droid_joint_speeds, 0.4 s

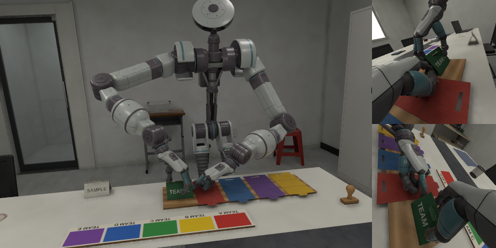R joints 64 70 -89 108 67 -32 -1, 531 -327 58, -7 -7 -100, 72 69 -10, 59, tips 22 18 154, 30 97 155, 6 98 154. L joints 36 21 -63 93 54 -34 -2, 498 -198 -3, -14 -40 -90, -58 77 -26, 0, tips 44 -96 117, 39 -134 150, 7 -50 81. Torso joints 556. Base. Camera 1549 -427 564, -97 15 -21, 16 99 -6

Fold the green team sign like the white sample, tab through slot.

[-0.19, 0.07, 0.21, 0.19, -0.77, -0.25, 1.26, 0.52, 0.000, 0.000, -0.001, 0.000, 0.000, 0.000, 0.000, 0.000, 0.000, 0.00, 0.01, 0.01, 0.02, -0.01, -0.02, 0.02, 1.00, 0.000, 0.000, 0.000, 0.000, 0.000, 0.000, 0.000, 0.000, 0.000, 0.000, 0.000, 0.000, 0.000]
